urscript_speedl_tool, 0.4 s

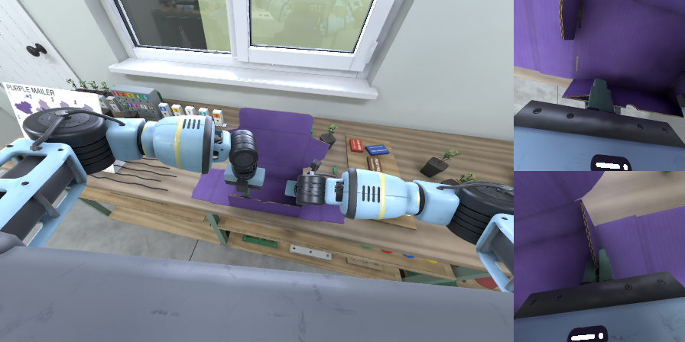R 158 545 337, 10 85 51, 98 0 -20, 2. L -35 500 300, -1 100 1, 98 1 -20, 0. Base. Head 5 52. Camera 563, 0 78 62, 100 0 0

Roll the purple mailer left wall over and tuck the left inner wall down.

speedl(in_tool([0.000, 0.000, 0.000, 0.00, 0.00, 0.00]), a=5) # right
rq_move(255) # right
speedl(in_tool([-0.028, -0.091, -0.080, -0.27, 0.38, -0.13]), a=5) # left
rq_move(255) # left
set_base([0.000, 0.000, 0.000])
set_head([0.00, 0.00])
